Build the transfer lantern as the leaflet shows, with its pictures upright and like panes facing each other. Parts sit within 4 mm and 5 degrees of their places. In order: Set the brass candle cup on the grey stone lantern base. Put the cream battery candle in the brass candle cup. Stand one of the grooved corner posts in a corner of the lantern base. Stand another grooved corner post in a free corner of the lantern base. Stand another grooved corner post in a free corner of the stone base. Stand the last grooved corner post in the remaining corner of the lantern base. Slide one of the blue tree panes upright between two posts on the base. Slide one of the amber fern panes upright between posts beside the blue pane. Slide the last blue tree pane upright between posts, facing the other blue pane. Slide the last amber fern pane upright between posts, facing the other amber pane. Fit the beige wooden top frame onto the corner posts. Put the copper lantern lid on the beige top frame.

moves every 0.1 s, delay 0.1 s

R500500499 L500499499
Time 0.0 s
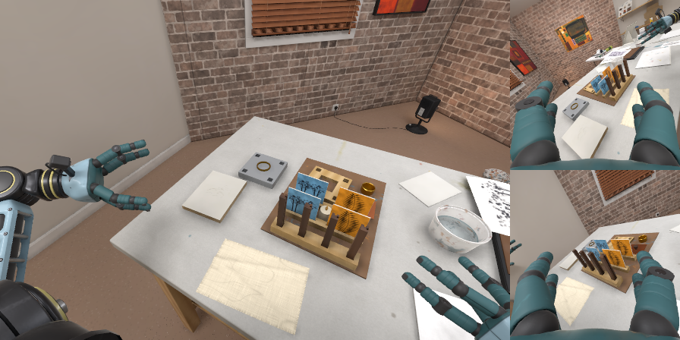C541 R578598295469516594588543522112t519434631i519566631m481566631r481434631e574615175 L440585341596510527521541411112t519566631i519434631m481434631r481566631e406611259 E525541

E510502
E534507
E561512
E577515
E570513
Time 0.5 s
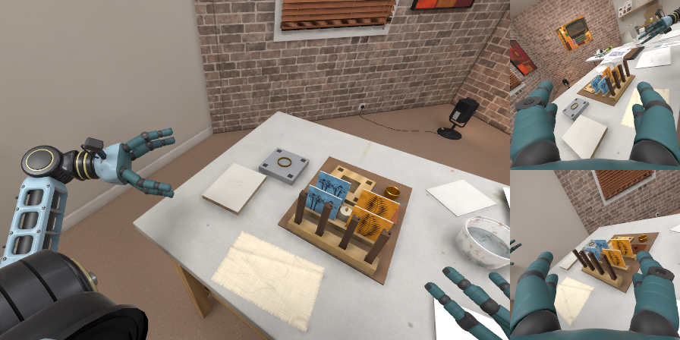C543 R587597284482516597590543509112t519434631i519566631m481566631r481434631e565614165 L457584349599510513508540409112t519566631i519434631m481434631r481566631e411610273 E533542

hold
hold
hold
hold
hold
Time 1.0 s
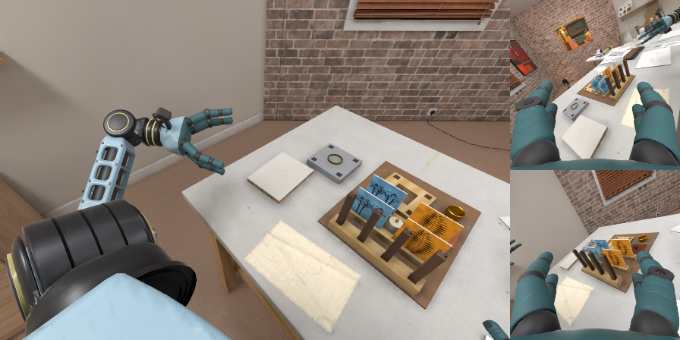C545 R596596265502516599590543491112t519434631i519566631m481566631r481434631e551613154 L482584356599510493490540409112t519566631i519434631m481434631r481566631e422609290 E545545

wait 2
B500501500
B499504500
L500500499 B499510499
B498517499
R498499501 B497523499
B496529498
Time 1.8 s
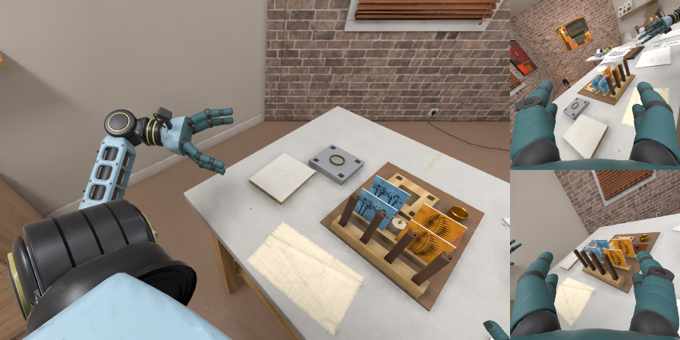C545 R596597266502516599590543491112t519434631i519566631m481566631r481434631e550613154 L482583356599510493489541409112t519566631i519434631m481434631r481566631e421609291 E545545

B495535498
B495541497
B494546497
B493550497
B493554497
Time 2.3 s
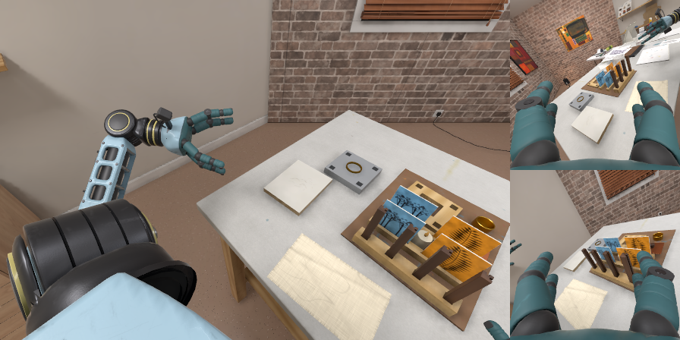C545 R596596266502516599590543491112t519434631i519566631m481566631r481434631e551613154 L482584356599510493489541409112t519566631i519434631m481434631r481566631e421609290 E545545

B493558497
B492562496
B491565496
B491567496
B491569496
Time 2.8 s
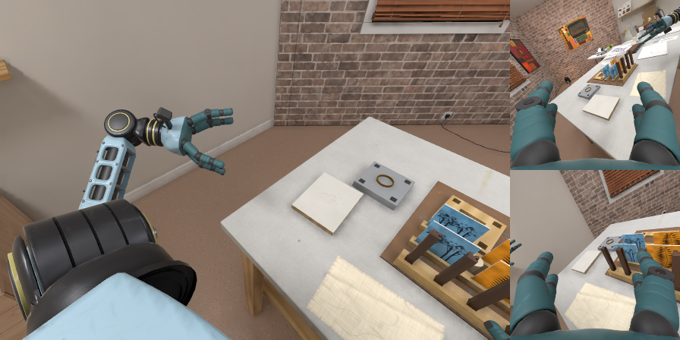C545 R596596265502516599590543491112t519434631i519566631m481566631r481434631e551613154 L482584356599510493489541409112t519566631i519434631m481434631r481566631e421609290 E545545

B491570496
B491571496
B491571496
B491570496
B491569496
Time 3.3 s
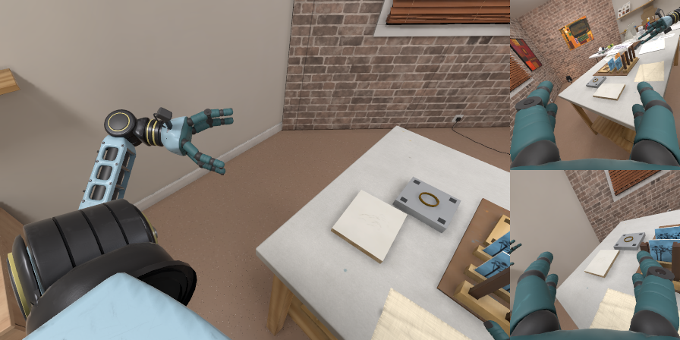C545 R596596265502516599590543491112t519434631i519566631m481566631r481434631e551613154 L482584356599510493489540409112t519566631i519434631m481434631r481566631e422609290 E545545

B491567496
B491565496
B492562496
B493558496
B493554496
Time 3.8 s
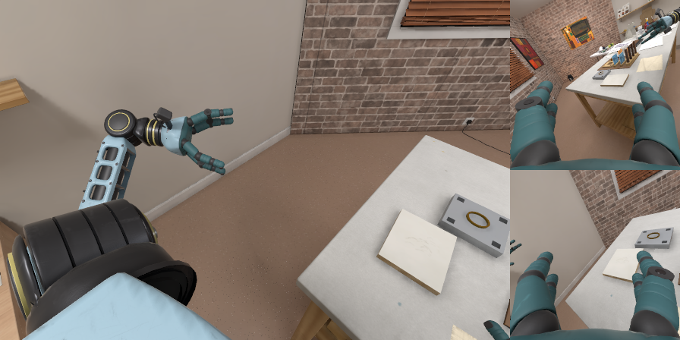C545 R596596265502516599590543491112t519434631i519566631m481566631r481434631e552613153 L482584356599510493490540409112t519566631i519434631m481434631r481566631e422609290 E545545

B493550497
B494546497
B495541498
B496535498
B496529499
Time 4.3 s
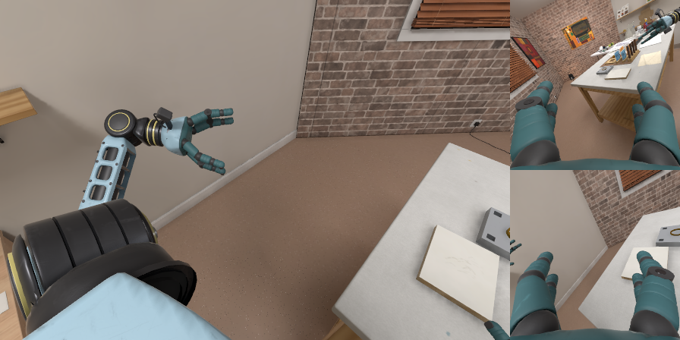C545 R596596265502516599590543491112t519434631i519566631m481566631r481434631e552613153 L483584356599510493490540409112t519566631i519434631m481434631r481566631e422609290 E545545

B497523499
B498517499
B499511499
hold
B499503496
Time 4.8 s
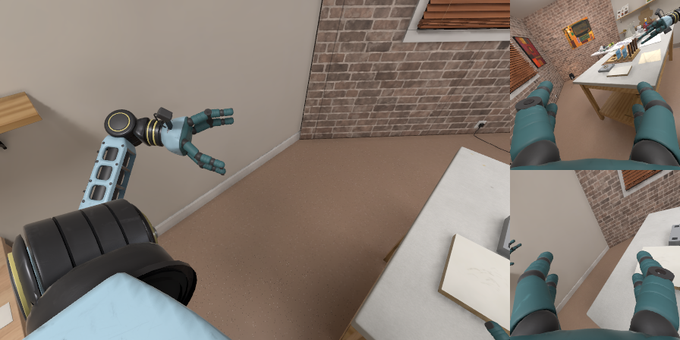C545 R596596265502516599590543491112t519434631i519566631m481566631r481434631e552613153 L483584355599510493489540409112t519566631i519434631m481434631r481566631e423609289 E545545

B500506490
B500511483
B500515476
B500520469
B501525462
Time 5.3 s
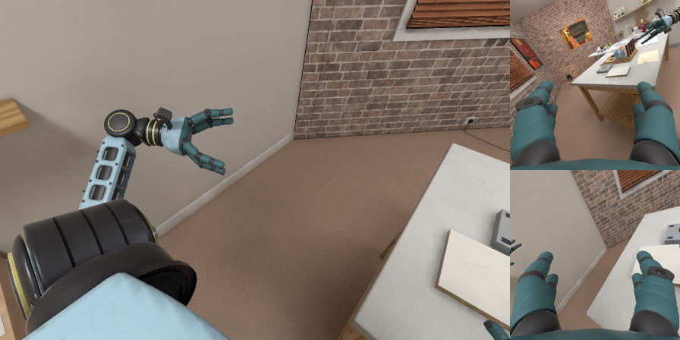C545 R596596266502516599590543491112t519434631i519566631m481566631r481434631e549613154 L482584356599510493489541409112t519566631i519434631m481434631r481566631e421609292 E545545

B501529455
B502532449
B502536443
B502539438
B502542433
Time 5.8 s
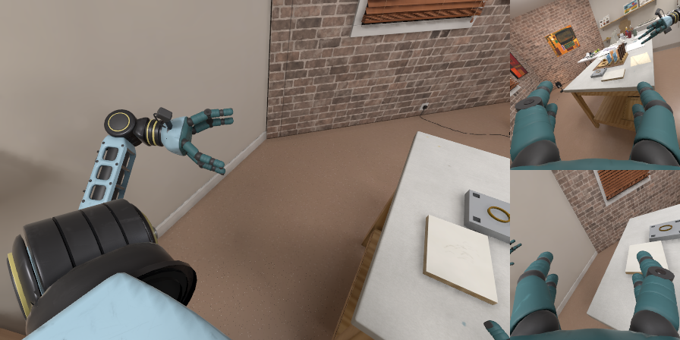C545 R596596266502516599590543491112t519434631i519566631m481566631r481434631e551613154 L482584356599510493489541409112t519566631i519434631m481434631r481566631e422609290 E545545

B503545429
B504549424
B504551420
B504552417
B504554415
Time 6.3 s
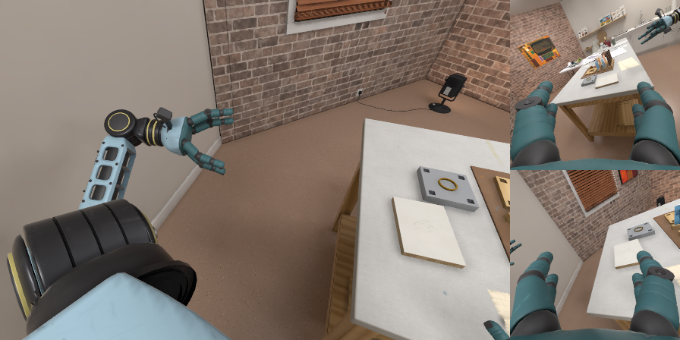C545 R596596266502516599590543491112t519434631i519566631m481566631r481434631e551613154 L482584356599510493489541409112t519566631i519434631m481434631r481566631e422609290 E545545

B504555413
B504556412
B505556411
B505557411
B505556412
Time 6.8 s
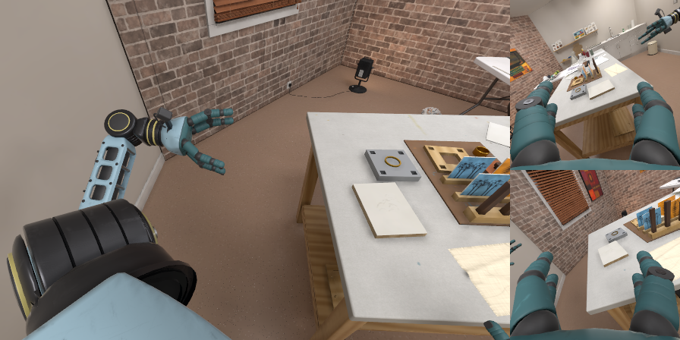C545 R596596266502516599590543491112t519434631i519566631m481566631r481434631e552613154 L482584356599510493489541409112t519566631i519434631m481434631r481566631e422609290 E545545

B504555413
B504554414
B504553417
B504551420
B503549423
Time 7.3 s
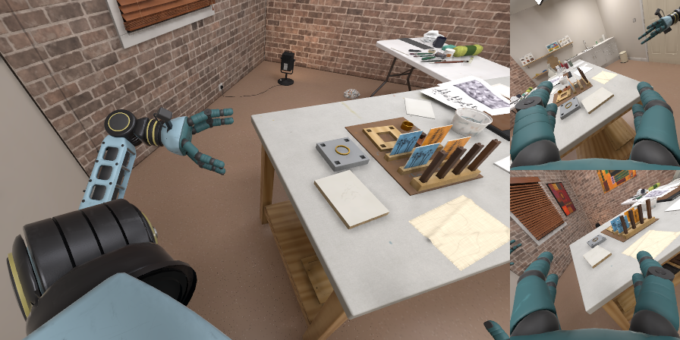C545 R596596265502516599590543491112t519434631i519566631m481566631r481434631e552613154 L482584356599510493489541409112t519566631i519434631m481434631r481566631e422609290 E545545

B503546427
B503543432
B503540437
B502537442
B502533447
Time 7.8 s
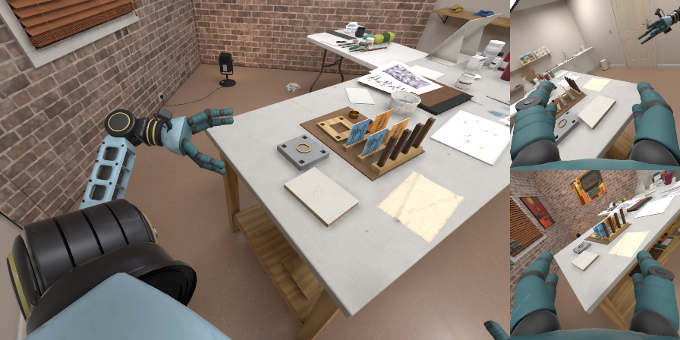C545 R596596265502516599590543491112t519434631i519566631m481566631r481434631e552613154 L483584356599510493489540409112t519566631i519434631m481434631r481566631e422609290 E545545

B501529454
B501525460
B500521467
B500517474
B500512482
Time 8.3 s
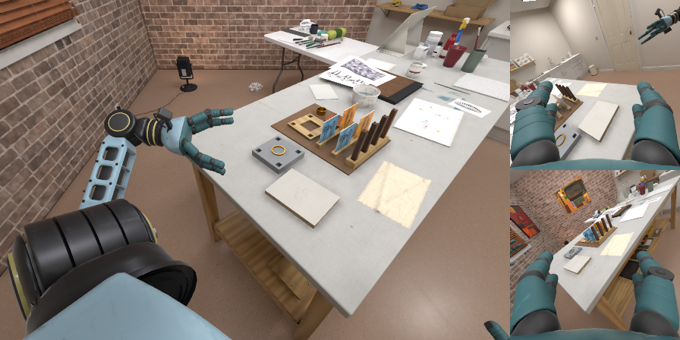C545 R596596265502516599590543491112t519434631i519566631m481566631r481434631e552613153 L483584356599510493489540409112t519566631i519434631m481434631r481566631e422609290 E545545

B500507489
hold
hold
hold
hold
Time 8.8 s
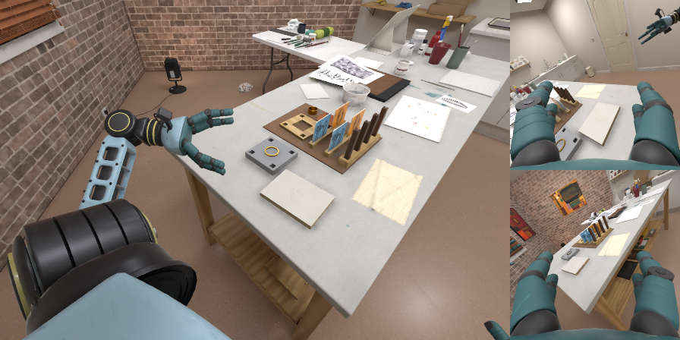C545 R596596265502516599590543491112t519434631i519566631m481566631r481434631e551613153 L483584356599510493489540409112t519566631i519434631m481434631r481566631e422609290 E545545

hold
hold
B500503500
B500507500
B501512500
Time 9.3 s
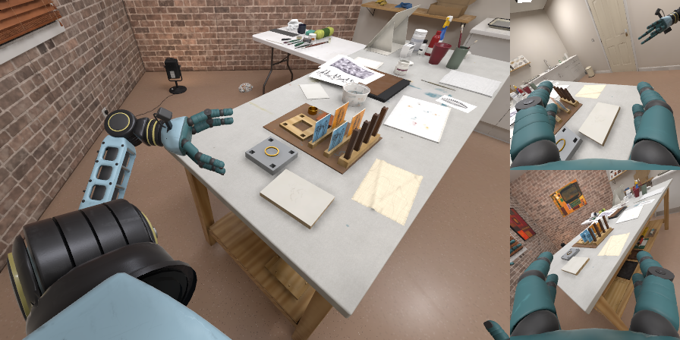C545 R596596265502516599590543491112t519434631i519566631m481566631r481434631e551613154 L482584356599510493489541409112t519566631i519434631m481434631r481566631e422609290 E545545

B501516499
B501521499
B501525499
B502530500
B502534499
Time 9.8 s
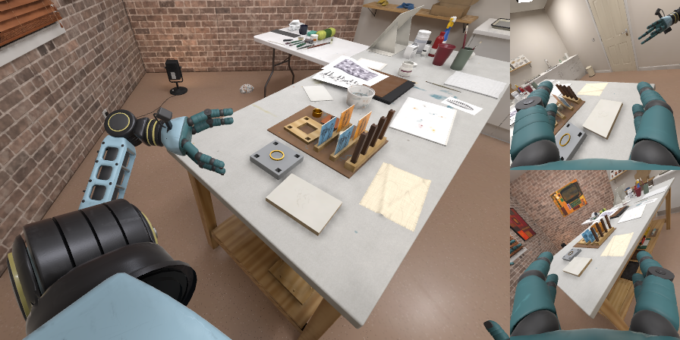C545 R596596266502516599590543491112t519434631i519566631m481566631r481434631e551613154 L482584356599510493489541409112t519566631i519434631m481434631r481566631e422609290 E545545

B502539499
B502542499
B502546499
B502550499
B502554499
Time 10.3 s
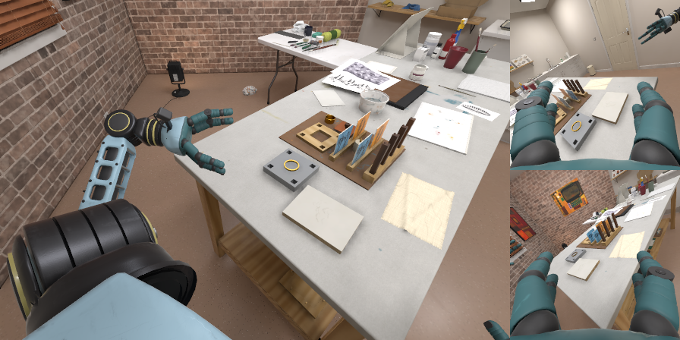C545 R596596265502516599590543491112t519434631i519566631m481566631r481434631e551613154 L482584356599510493489541409112t519566631i519434631m481434631r481566631e422609290 E545545

B503556499
B503559498
B503562498
B503564498
B503566499
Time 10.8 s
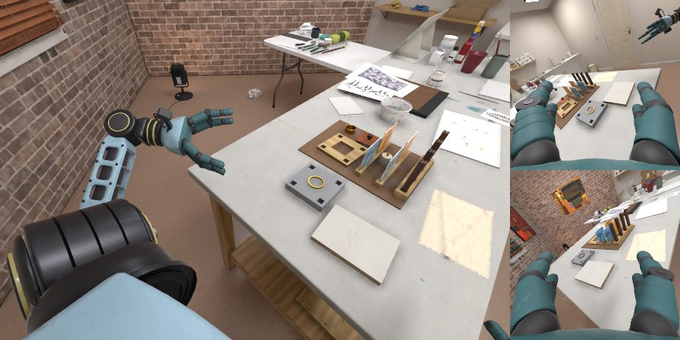C545 R596596265502516599590543491112t519434631i519566631m481566631r481434631e551613154 L482584356599510493489541409112t519566631i519434631m481434631r481566631e422609290 E545545

B503568499
B504570498
B504571498
B504572498
B503572498
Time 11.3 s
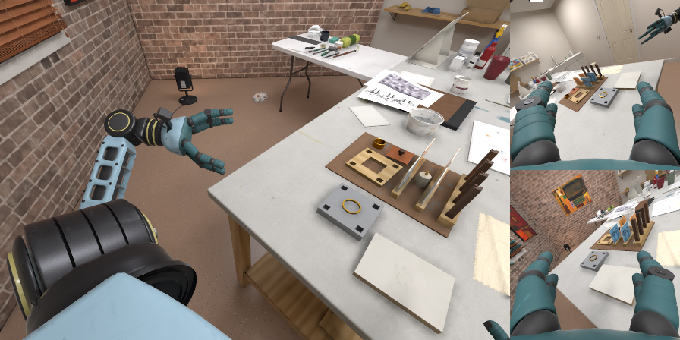C545 R596596265502516599590543491112t519434631i519566631m481566631r481434631e551613154 L482584356599510493489541409112t519566631i519434631m481434631r481566631e422609290 E545545

B504573498
B504573499
B504572499
B503571498
B503571498
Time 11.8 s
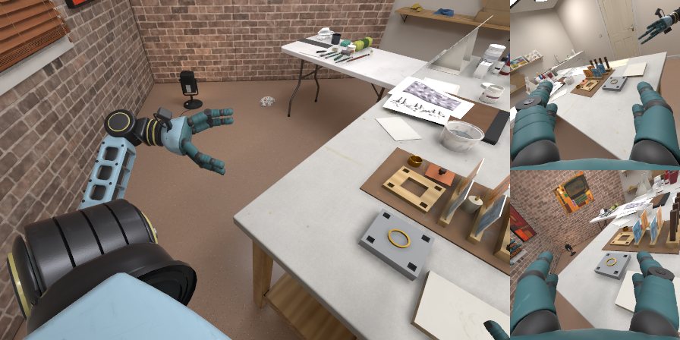C545 R596596265502516599590543491112t519434631i519566631m481566631r481434631e552613154 L482584356599510493489540409112t519566631i519434631m481434631r481566631e422609290 E545545

B503570498
B503568498
B503566498
B503564499
B503561499
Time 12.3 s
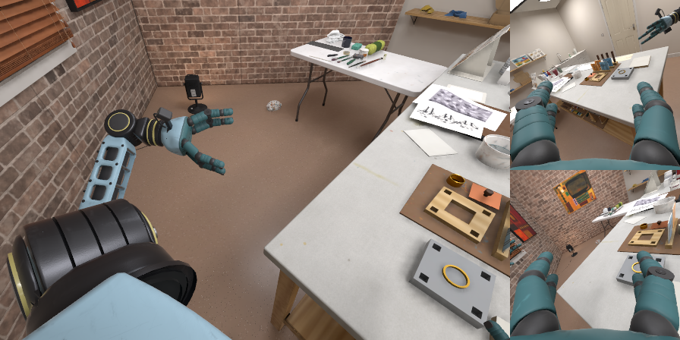C545 R596596265502516599590543491112t519434631i519566631m481566631r481434631e552613153 L482584356599510493489540409112t519566631i519434631m481434631r481566631e422609290 E545545

B503559499
B503556498
B503553499
B503549499
B502545499
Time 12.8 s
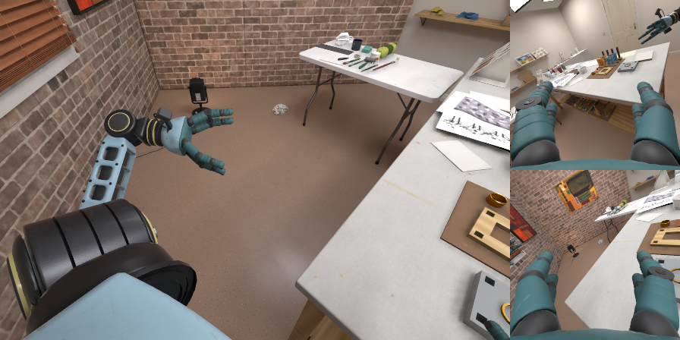C545 R596596265502516599590543491112t519434631i519566631m481566631r481434631e552613153 L483584356599510493489540409112t519566631i519434631m481434631r481566631e422609290 E545545

B502541499
B502538499
B502534499
B501529499
B501524499
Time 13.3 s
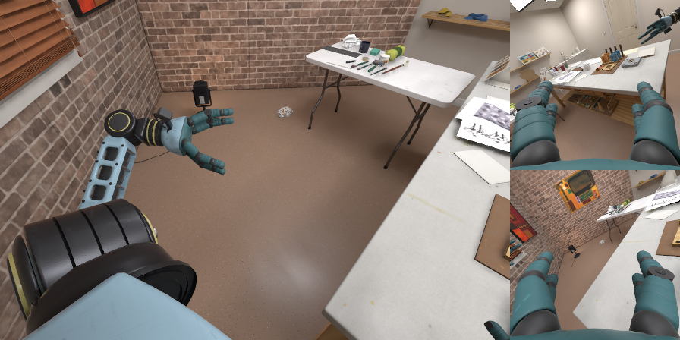C545 R596596265502516599590543491112t519434631i519566631m481566631r481434631e552613153 L483584356599510493489540409112t519566631i519434631m481434631r481566631e422609290 E545545

B501520500
B501516500
B500511500
B500506499
B500503499
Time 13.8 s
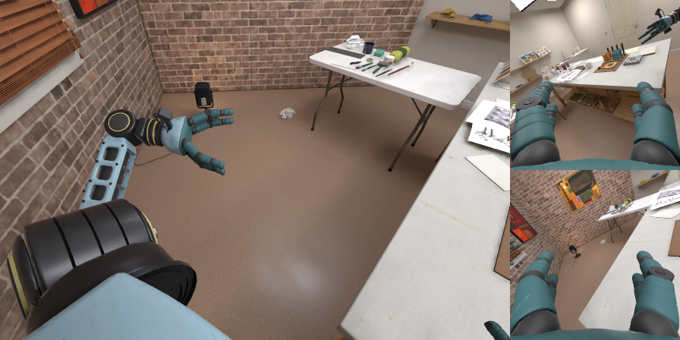C545 R596596265502516599590543491112t519434631i519566631m481566631r481434631e552613153 L483584355599510493489540409112t519566631i519434631m481434631r481566631e422609289 E545545

B500503495
B500507488
B500511480
B501516472
B501520466
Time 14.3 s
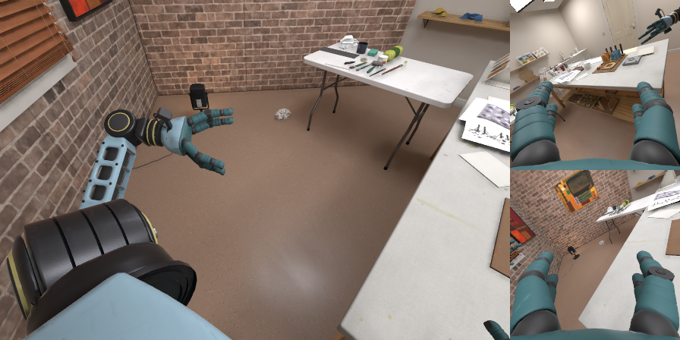C545 R596596266502516599590543491112t519434631i519566631m481566631r481434631e551613154 L482584356599510493489541409112t519566631i519434631m481434631r481566631e421609291 E545545

B501524459
B501528453
B501531446
B502535441
B502538436
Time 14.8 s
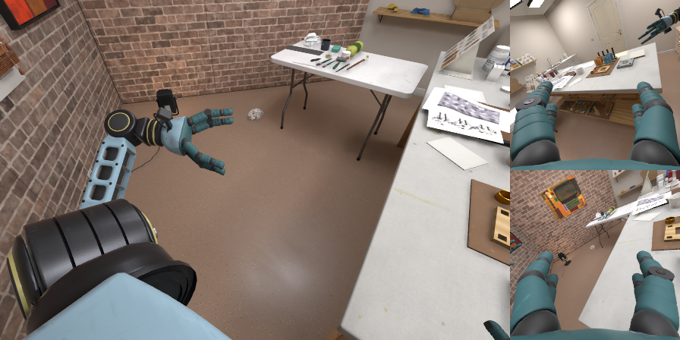C545 R596596266502516599590543491112t519434631i519566631m481566631r481434631e551613154 L482584356599510493489541409112t519566631i519434631m481434631r481566631e422609290 E545545

B503541431
B503542426
B503545422
B503547419
B504549416
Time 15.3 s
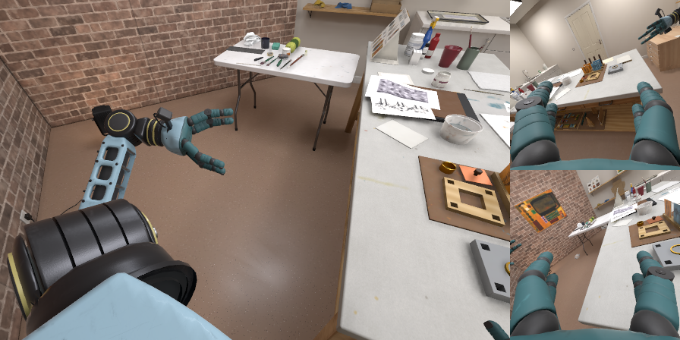C545 R596596265502516599590543491112t519434631i519566631m481566631r481434631e551613154 L482584356599510493489541409112t519566631i519434631m481434631r481566631e422609290 E545545

B504550414
B504551412
B504552411
B504552411
B504552411
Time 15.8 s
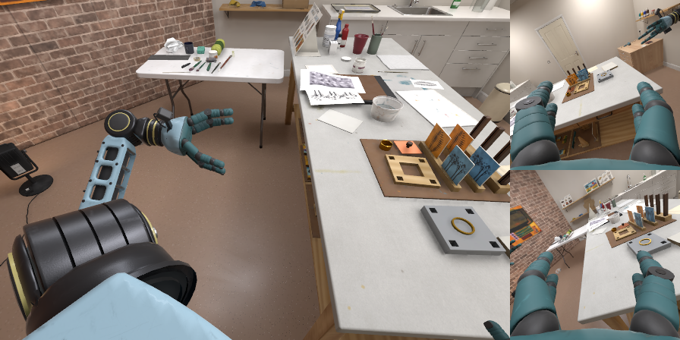C545 R596596265502516599590543491112t519434631i519566631m481566631r481434631e552613154 L482584356599510493489541409112t519566631i519434631m481434631r481566631e422609290 E545545

B505551412
B504550414
B504549416
B504548418
B504546421
